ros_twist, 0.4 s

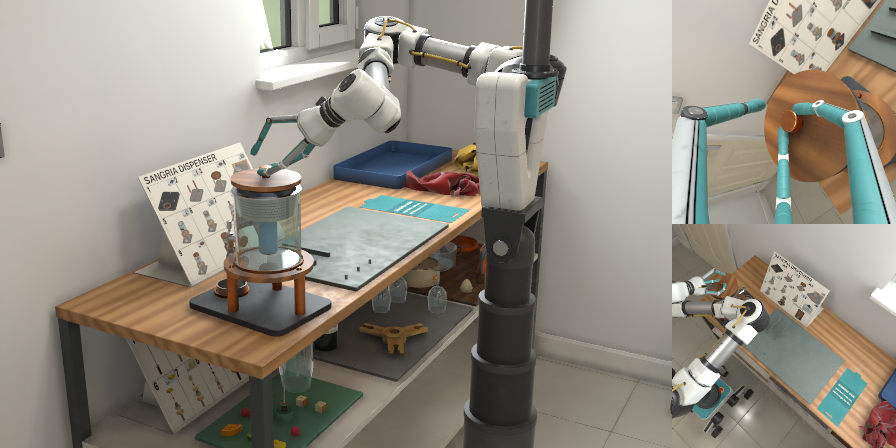R 530 133 350, 79 3 -61, -61 -3 -80, 37, tips 0 -34 199, 18 10 201, -18 9 200. Base. Camera -501 1692 846, 45 -83 -32, -88 -48 -1

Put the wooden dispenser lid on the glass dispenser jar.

twist: {linear: {x: 0.001, y: 0.001, z: -0.027}, angular: {x: 0.00, y: 0.02, z: 0.00}}
gripper: {position: 0.022}
thumb: {thumb_x: 0.000, thumb_y: 0.000, thumb_z: 0.000}
index: {index_x: 0.000, index_y: 0.000, index_z: 0.000}
middle: {middle_x: 0.000, middle_y: 0.000, middle_z: 0.000}
cmd_vel: {linear: {x: 0.000, y: 0.000}, angular: {z: 0.000}}
